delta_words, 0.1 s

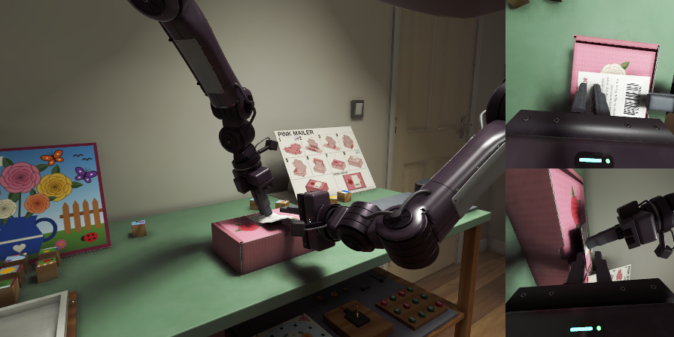R 71 225 650, -51 18 84, -9 -98 15, 16. L 24 237 731, 30 94 19, 53 0 -85, 10. Base. Camera 323, -1 17 99, 100 3 0

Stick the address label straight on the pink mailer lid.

R right 5 up 1 near 6 tipaway 0 open 5 L down 5 near 1 tipaway 0 open 1 B500500500
